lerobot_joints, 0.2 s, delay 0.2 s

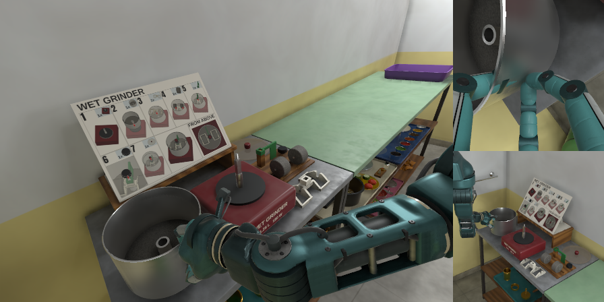R joints -84 20 61 -80 -48 -91, 279 519 118, 48 35 -80, -65 -48 -59, 4, tips 0 -21 151, 5 3 152, -5 3 150. Torso joints 810. Base. Camera -19 478 514, 86 -16 -49, -25 -96 -12
{"j1.pos": -84.3, "j2.pos": 20.2, "j3.pos": 61.4, "j4.pos": -79.6, "j5.pos": -47.6, "j6.pos": -91.0, "grip.pos": 3, "thumb_x.pos": 0.0, "thumb_y.pos": -20.6, "thumb_z.pos": 151.2, "index_x.pos": 5.0, "index_y.pos": 2.9, "index_z.pos": 151.6, "middle_x.pos": -4.5, "middle_y.pos": 2.6, "middle_z.pos": 149.7, "t1.pos": 809.8, "forward.pos": 0.0, "left.pos": 0.0, "turn_left.pos": 0.0}

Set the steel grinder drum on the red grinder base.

{"j1.pos": -85.6, "j2.pos": 18.0, "j3.pos": 66.5, "j4.pos": -82.5, "j5.pos": -49.2, "j6.pos": -90.7, "grip.pos": 25, "thumb_x.pos": 0.0, "thumb_y.pos": 10.1, "thumb_z.pos": 132.3, "index_x.pos": -32.7, "index_y.pos": -19.3, "index_z.pos": 111.8, "middle_x.pos": 28.9, "middle_y.pos": -16.6, "middle_z.pos": 116.3, "t1.pos": 810.6, "forward.pos": 0.0, "left.pos": 0.0, "turn_left.pos": 0.0}
